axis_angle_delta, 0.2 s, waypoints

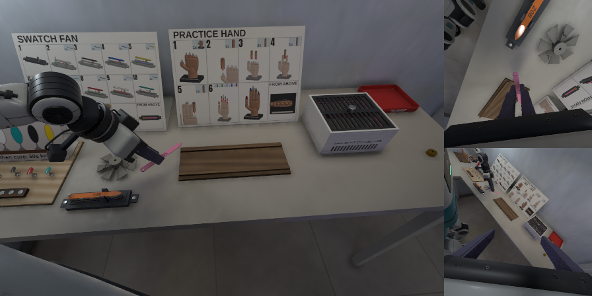R 300 -362 423, 54 56 -63, 83 -47 29, 128. L 426 286 90, 38 -19 -90, 44 90 0, 12. Base. Head 17 49. Camera 144 23 517, 63 19 -75, 29 -96 0

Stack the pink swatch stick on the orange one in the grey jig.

right position: 0.1 0.0 0.0; rotation: -0.72 0.46 -0.53 0.1
left position: -3.5 4.6 0.1; rotation: 0.03 0.01 -1.00 14.0; gripper: 0.9
base: 0.0 0.0 0.0
